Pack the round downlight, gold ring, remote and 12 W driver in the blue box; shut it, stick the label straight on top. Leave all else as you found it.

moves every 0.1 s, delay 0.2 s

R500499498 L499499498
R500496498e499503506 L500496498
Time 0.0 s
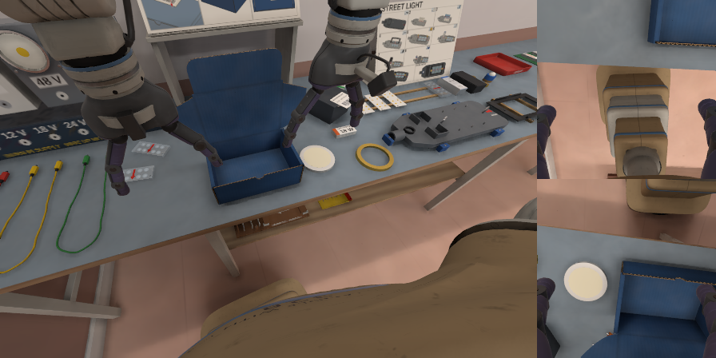C553 R525561323500600500408500461126t500426646i500574647e577483305 L460563299500600500592500539126t500575646i500426647e426486254 E477553

R499489499e499504513 L500489498e501493501
R499481499e498501517 L500481499e501486501
R500475498e497493513 L499475499e502481500
R500473498e497484505 L499473498e503479500
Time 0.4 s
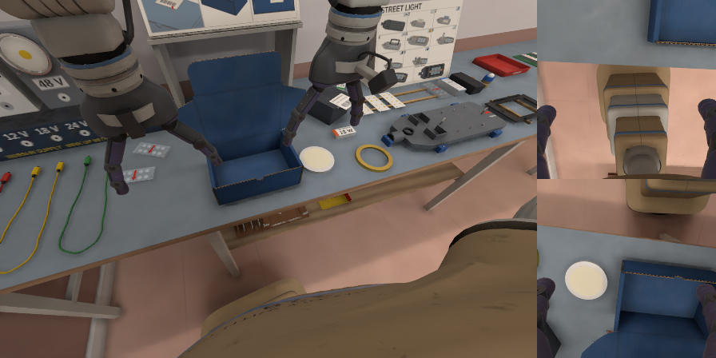C553 R524560323500600500408500461126t500426646i500574647e577486307 L460563299500600500592500539126t500575646i500426647e426486254 E477553

R499476498e497480501 L499476498e502481501
R499477498e497479500 L499478498e502481501
R499479499e497480500 L500480499e501482501
R499481499e498481501 L500482499e500483503
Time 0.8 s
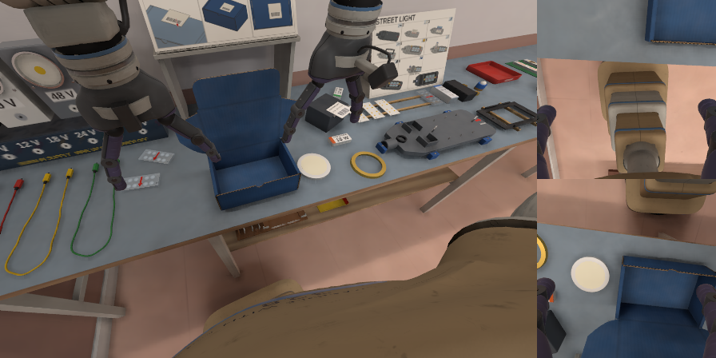C553 R524559324500600500408500461126t500426646i500574647e576489311 L459561300500600500592500539126t500575646i500426647e426487255 E477553

R499488498e499486503 L499489498e498488504
Le499496503
R500499499
hold
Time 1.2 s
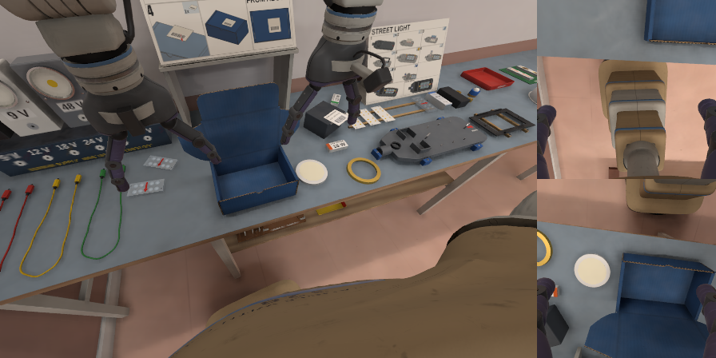C553 R524561325500600500408500461126t500426646i500574647e576489312 L459564301500600500592500539126t500575646i500426647e425488256 E477553

hold
L500498498
R499499498501497500500 L495502498502501500500
R497502499501489500500e498496497 L485510497504502500500e483499496
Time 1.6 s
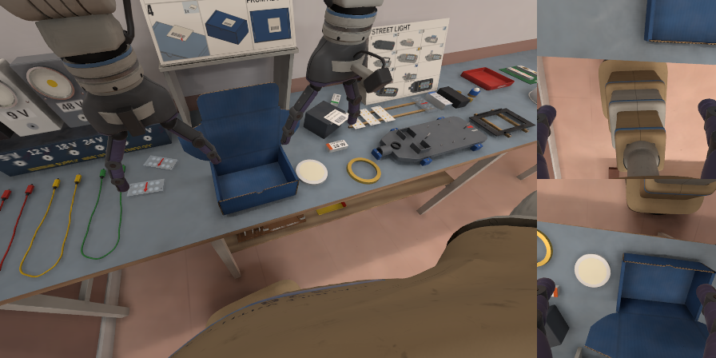C553 R524561325500600500408500461126t500426646i500574647e576489312 L459563300500600500592500539126t500575646i500426647e425487256 E477553

R495505500502481501500e498493494 L472519496506504501500e470501494
R495508501503474501500e500496497 L460529494509506502500e458508494
R495510502503470501500e500501501 L453535494511508502500e450516493
R495510502503469501500 L450538494511509503500e448522491
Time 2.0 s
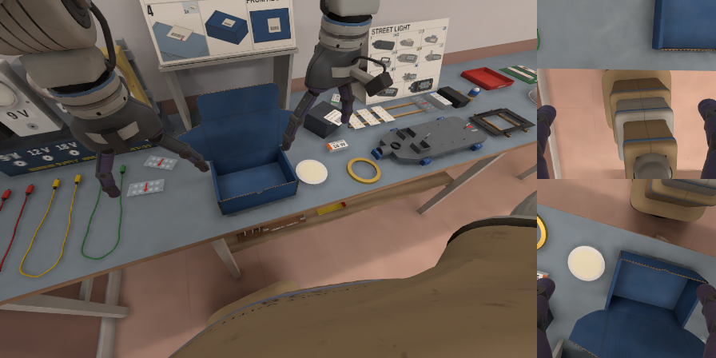C553 R522563325499600502418500443126t500426646i500574647e575487310 L450570300499600507594499535126t500575646i500426647e417487255 E477553

R495510502504468501500 L449538494512509503500
R495510502504468501500 L450537493512508504500
R495510502504469500500 L455533493510507504500
R495510502505469500500 L466526495508505503500
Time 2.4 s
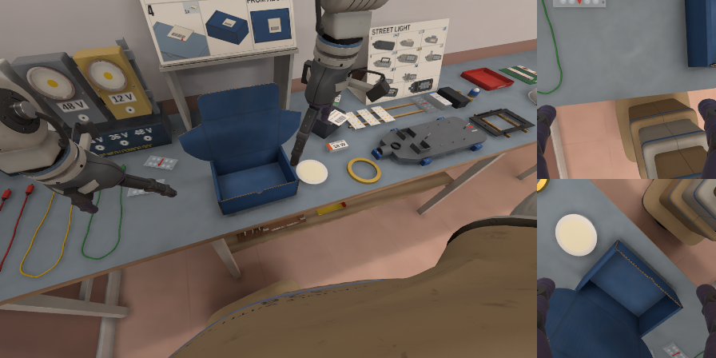C553 R521568327496600506453503412126t500426646i500574647e576488311 L429587299497597524597498522126t500575646i500426647e396496250 E477553

R495511502505468500500 L477517497506503502500
R496510503505468500500e498503503 L490506498
R497510503505469499500e497502502 L498500499
R496510502505469499500e496503503 L501498500500500501500
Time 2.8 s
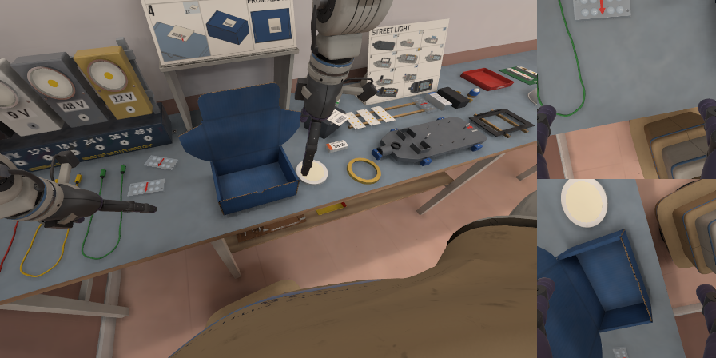C553 R518573329493599510499510400126t500426646i500574647e576490313 L416597297496594534599499515126t500575646i500426647e383505244 E477553

R495511502506469498500
R495510503506469498500
R496510503506469498500
R496510502506469498500
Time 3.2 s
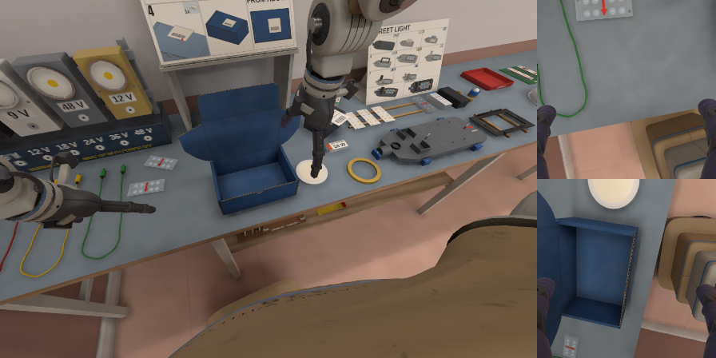C553 R516579331490599514550517415126t500426646i500574647e574492315 L416597298495594534599500515126t500575646i500426647e382505244 E477553

R496510502507469498500
R495510503507469497500
R495511502507469496500e492503503
R495511502508469496500e493502503
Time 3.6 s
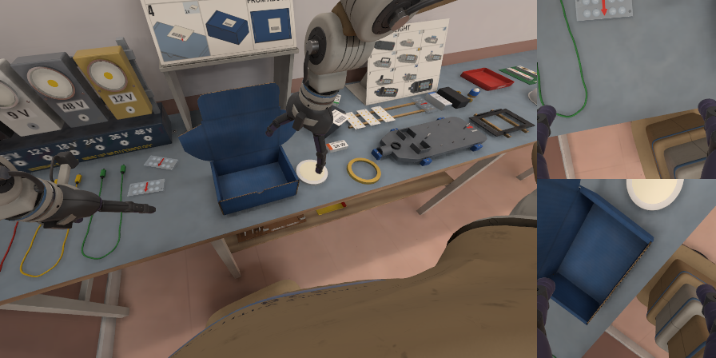C553 R513584333487598517583521449126t500426646i500574647e573494317 L416597298495594534599500515126t500575646i500426647e382505244 E477553

R495510502508468496500e494504504
R496510503508469496500e495506505
R496510503508470496500e494506504
R496510503508470495500
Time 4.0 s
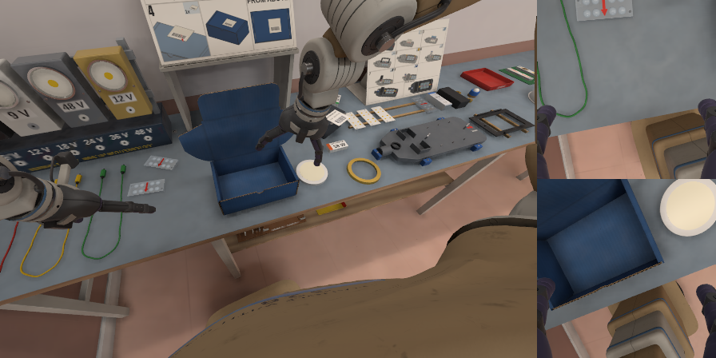C553 R511589334484597521598518488126t500426646i500574647e571495318 L416597298495594534599500515126t500575646i500426647e383505244 E477553

R495511502508469494500
R495510502509470495500
R496509502508473495500e499515509
R497508501507477496500
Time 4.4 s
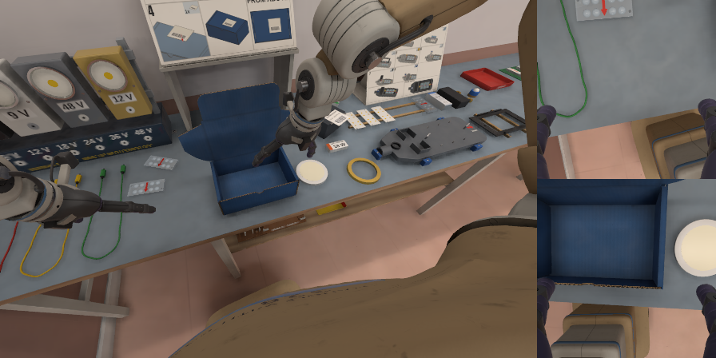C553 R509594336481595525592508540126t500426646i500574647e568498320 L416597298495594534599500515126t500575646i500426647e383505244 E477553

R498505501505485498500
R500501500502493499500
hold
R500498499500500500500
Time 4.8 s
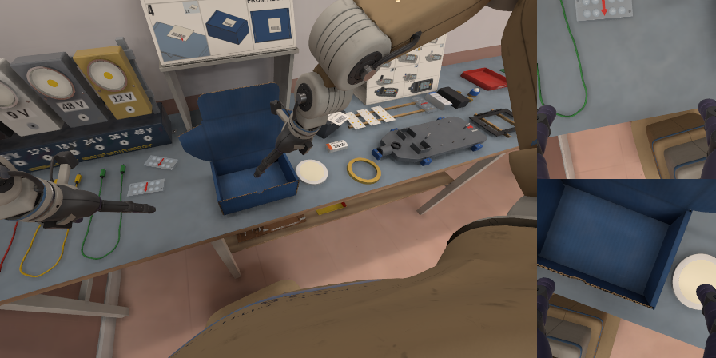C553 R508597337479594527579500561126t500426646i500574647e568502322 L416597298495594534599500515126t500575646i500426647e383505244 E477553

R500499499
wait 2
R501498498 L501498498
hold
L501498498
hold
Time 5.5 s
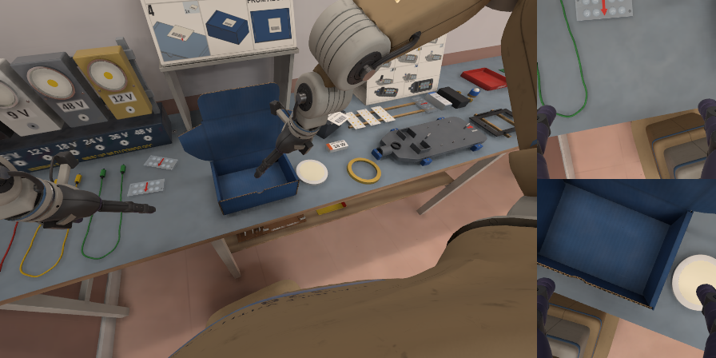C553 R508597336479594527579500561126t500426646i500574647e568502322 L416597297495594534599500515126t500575646i500426647e383505244 E477553

hold
E501499
E516492
E543478
E571464
E584458
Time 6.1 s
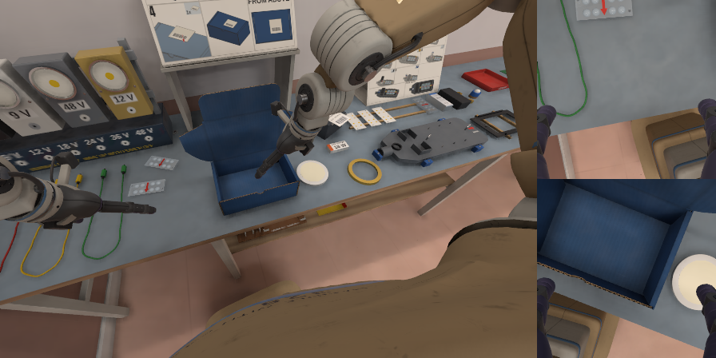C552 R511597336480594527581500558126t500426646i500574647e571502319 L418597300496594534599500512126t500575646i500426647e383506248 E479552

E573463
E547476
hold
hold
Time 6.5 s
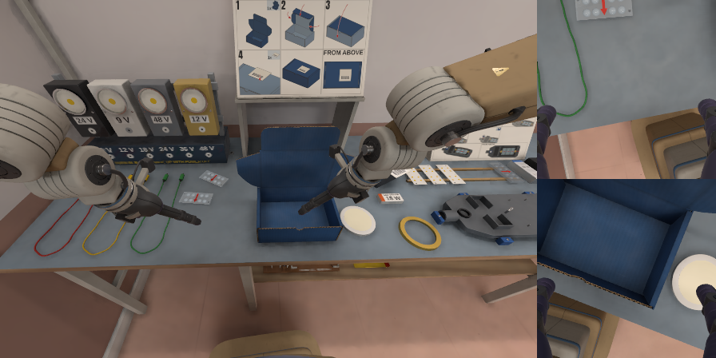C544 R541600326489594532595500532126t500426646i500574647e594505293 L442600318506594534599500483126t500575646i500426647e393509279 E496544

hold
hold
hold
hold
hold
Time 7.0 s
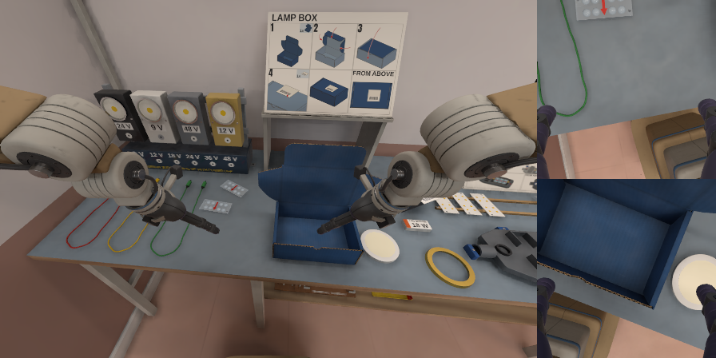C542 R549601322491594533597500524126t500426646i500574647e599506285 L449601322509594533597500475126t500575646i500426647e398510287 E500541

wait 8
R510501497499506500500
R522503496498512500500
R533506496498519500500e517512497
R542509495497525499500e519515497
R549511494497528499500e524518494
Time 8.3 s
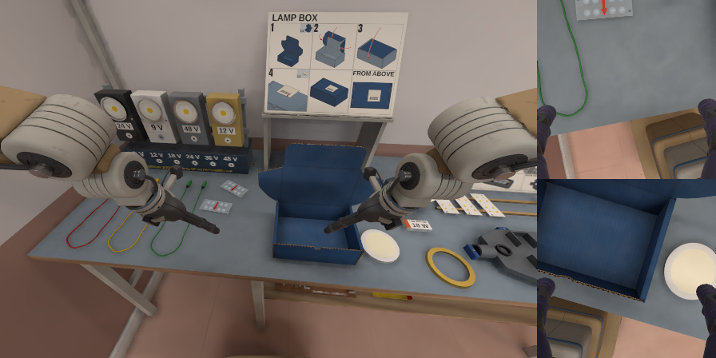C542 R558603321497595532600501508126t500426646i500574647e603508283 L449601322509594533597500475126t500575646i500426647e398510287 E500541

R549511494498528498500e522518494
R549511493499529497500
R549511493500529497500
R548511494501529497500
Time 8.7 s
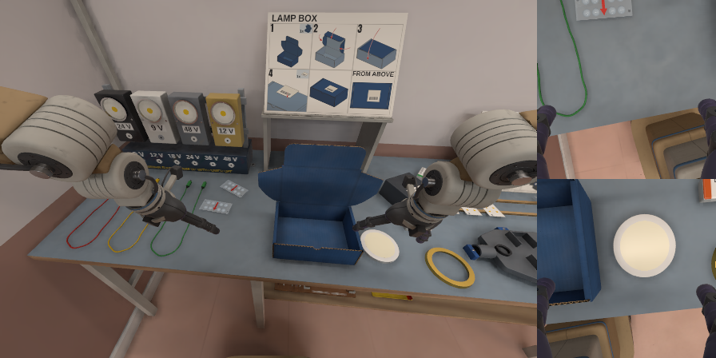C542 R577608319509596527596499471126t500426646i500574647e611514281 L449601322509594533597500475126t500575646i500426647e397510287 E500541

R550511494501529497500
R550510494503529496500
R548510494504529495500
R548511494505528495500e507508495
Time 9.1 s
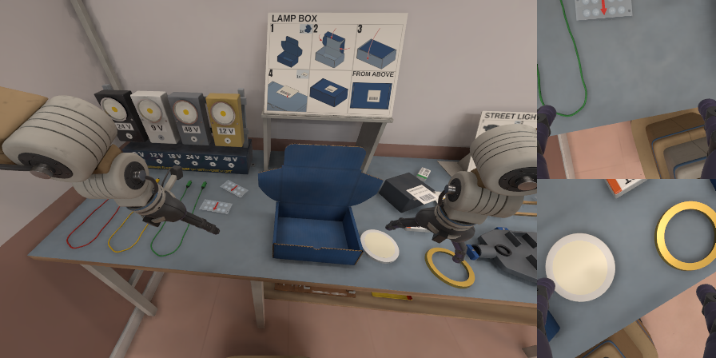C542 R598613316523595521575497433126t500426646i500574647e619520276 L449602322509594533597500475126t500575646i500426647e397510287 E500541

R545510495505525495500e507508495
R537507495505521496500
R526505496504515496500
R513502497502508498500
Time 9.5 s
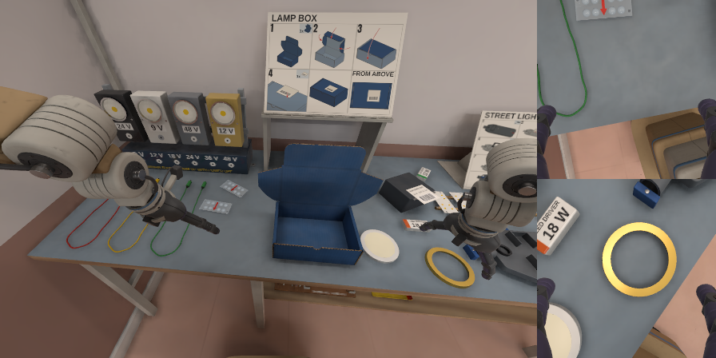C542 R619619314536592515542499409126t500426646i500574647e624524273 L449601322509594533597500475126t500575646i500426647e397510287 E500541

hold
hold
hold
hold
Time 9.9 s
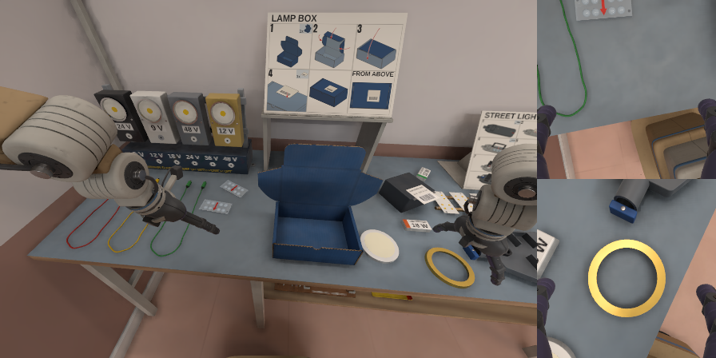C542 R624620313539591514532500405126t500426646i500574647e625526271 L449601322509594533597500475126t500575646i500426647e397510287 E500541

hold
R498497500
hold
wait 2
R499509498
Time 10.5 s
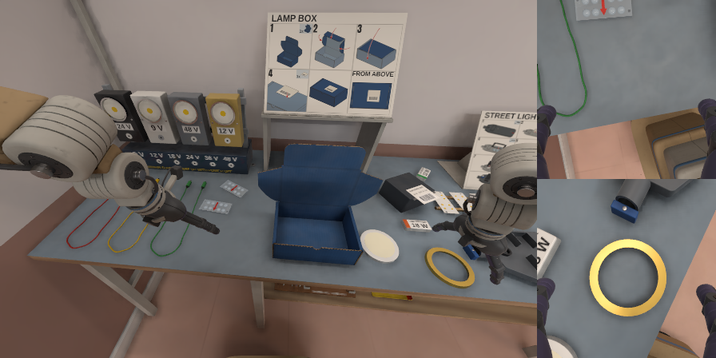C542 R624620314539591514532500405126t500426646i500574647e625526272 L449601322509594533597500475126t500575646i500426647e397510287 E500541

R500520498t500501500i500499500
R502528498e499522507
R503529498e502526503
R504527498e503526501
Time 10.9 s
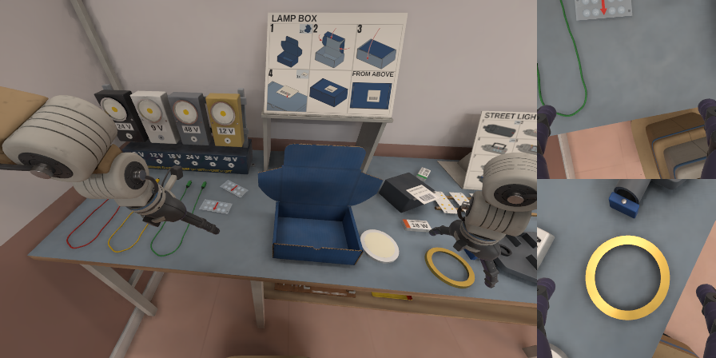C542 R624626314540591513532500405126t500426646i500573647e625528273 L449601322509594533597500475126t500575646i500426647e397510287 E500541

R504520499e501520500 Le500502501
R502510499e500511499
L499499499
hold
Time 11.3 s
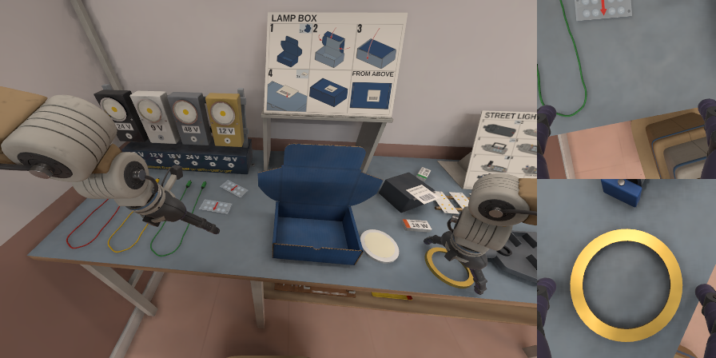C542 R626637313539591513532500405126t500427646i500573647e626539273 L449601322509594533597500475126t500575646i500426647e397510287 E500541

hold
R499500499
R499502499
R499503499
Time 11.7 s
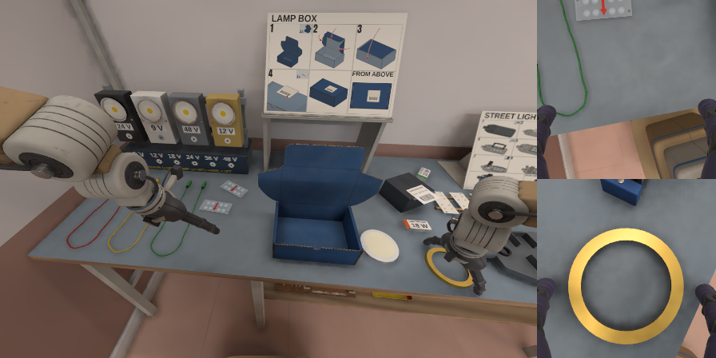C542 R626637314539591514532500405126t500427646i500573647e626539273 L449602322509594533597500475126t500575646i500426647e397510287 E500541

R499504499
R499504499
R499498499
hold
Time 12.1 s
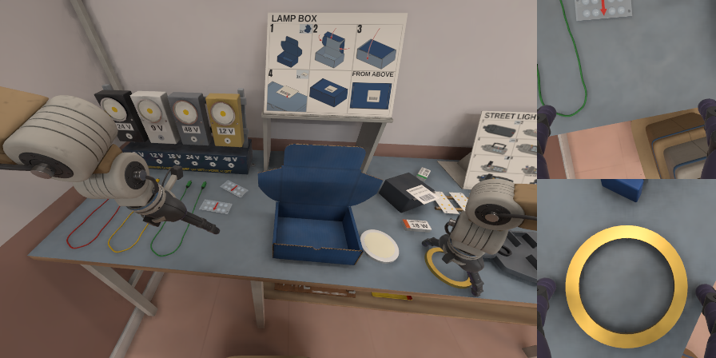C542 R626639314539591514532500405126t500426646i500573647e626540274 L449601322509594533597500475126t500575646i500426647e397510287 E500541

hold
hold
hold
hold
Rt500502500i500498500
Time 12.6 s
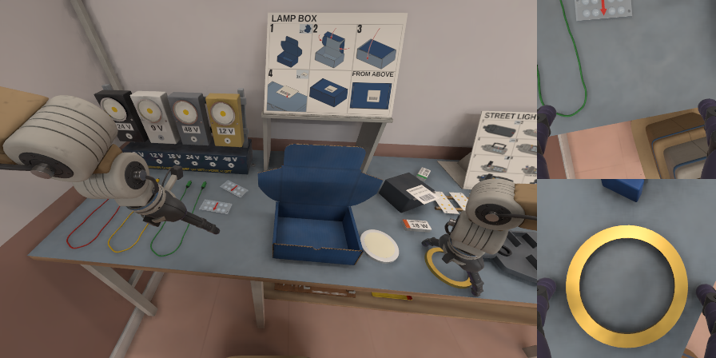C542 R626639314539591514532500405126t500426646i500573647e626540274 L449601322509594533597500475126t500575646i500426647e397510287 E500541

Rt500512500i500488500
hold
Rt500512500i500488500
Rt500508500i500495500
Ri500494500
Rt500497501i500495501
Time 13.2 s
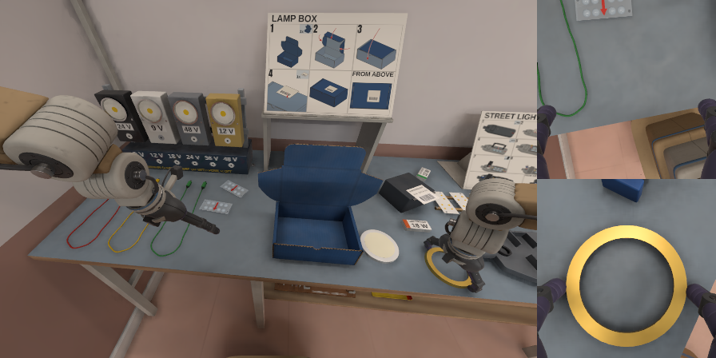C542 R626639314539591514532501405109t500437646i500562646e626540274 L449601322509594533597500475126t500575646i500426647e397510287 E500541

Rt500500502i500488502
Rt500502502i500487502
Rt500507501i500486501
Rt500508501i500488501
